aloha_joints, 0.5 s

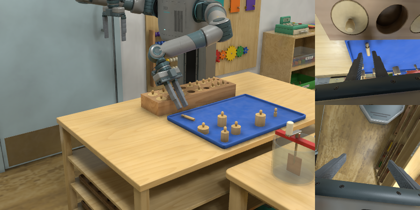R joints 103 32 -84 114 -74 97 -96, 511 -109 1017, 0 0 -100, 0 100 0, 128. L joints 86 43 -101 75 -122 95 -60, 717 521 825, 5 61 -79, -100 8 0, 28. Torso joints 622. Base. Camera 1993 1497 1432, -70 -62 -35, -66 76 -1
[1.509, 0.753, -1.759, 1.307, -2.136, 1.653, -1.051, 0.22, 1.806, 0.556, -1.471, 1.996, -1.297, 1.690, -1.675, 1.00, 0.622, 0.000, 0.000, 0.000]

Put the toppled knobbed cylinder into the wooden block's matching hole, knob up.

[1.491, 0.742, -1.818, 1.304, -2.236, 1.655, -1.024, 0.22, 1.806, 0.556, -1.471, 1.996, -1.296, 1.690, -1.675, 1.00, 0.622, 0.000, 0.000, 0.000]
